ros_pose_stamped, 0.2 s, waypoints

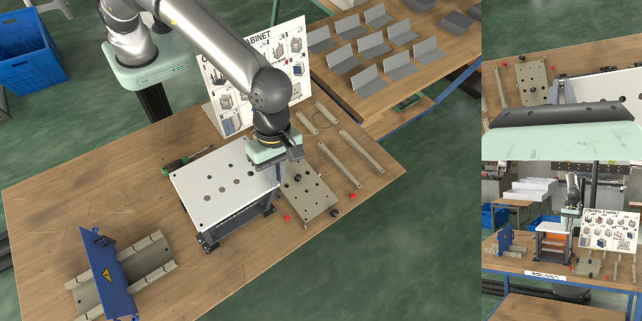R 789 116 239, 37 -3 -93, -7 -100 0, 9. Base. Camera 935 -81 750, -40 26 -88, 52 86 2
pose: {position: {x: 0.7895, y: 0.1159, z: 0.2388}, orientation: {x: 0.981, y: -0.034, z: 0.191, w: 0.007}}
gripper: {position: 0.0094}
base: {forward: 0.0000, left: 0.0000, turn_left: 0.000}

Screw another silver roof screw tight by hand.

pose: {position: {x: 0.7895, y: 0.1149, z: 0.2388}, orientation: {x: 0.966, y: -0.175, z: 0.188, w: 0.034}}
gripper: {position: 0.0000}
